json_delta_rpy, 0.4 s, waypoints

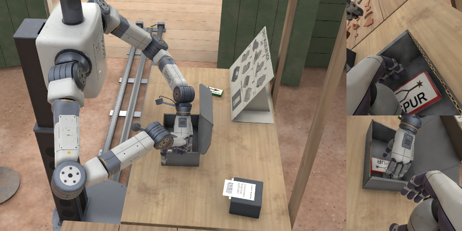R 404 -221 952, 0 -1 -100, 47 88 -1, 55, tips 15 11 124, 21 82 126, 4 82 125, -13 82 122, -27 84 109. L 427 -48 833, -1 0 -100, -3 100 0, 81, tips 15 1 124, 21 -95 126, 4 -94 126, -12 -95 122, -28 -93 107. Base. Camera 484 -1335 2134, -5 75 -66, 100 6 0

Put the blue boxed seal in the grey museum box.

{"right": {"position": {"x": -0.1, "y": 0.0, "z": 0.1}, "thumb": {"thumb_x": 0.1, "thumb_y": 0.1, "thumb_z": 0.0}, "index": {"index_x": -0.1, "index_y": 0.6, "index_z": -0.5}, "middle": {"middle_x": 0.0, "middle_y": 0.2, "middle_z": 0.0}, "ring": {"ring_x": 0.1, "ring_y": 0.3, "ring_z": -0.1}, "little": {"little_x": 0.4, "little_y": 0.4, "little_z": 0.3}}, "left": {"position": {"x": 2.4, "y": 25.6, "z": 76.5}, "rotation": {"roll": 0.0, "pitch": -0.1, "yaw": 2.0}, "thumb": {"thumb_x": 0.0, "thumb_y": 0.2, "thumb_z": 0.1}, "index": {"index_x": -0.1, "index_y": -0.2, "index_z": -0.3}, "middle": {"middle_x": 0.1, "middle_y": -0.8, "middle_z": -0.1}, "ring": {"ring_x": 0.0, "ring_y": -0.2, "ring_z": 0.0}, "little": {"little_x": 0.0, "little_y": -0.2, "little_z": -0.1}}, "base": {"forward": 0.0, "left": -0.1, "turn_left": 0.0}}
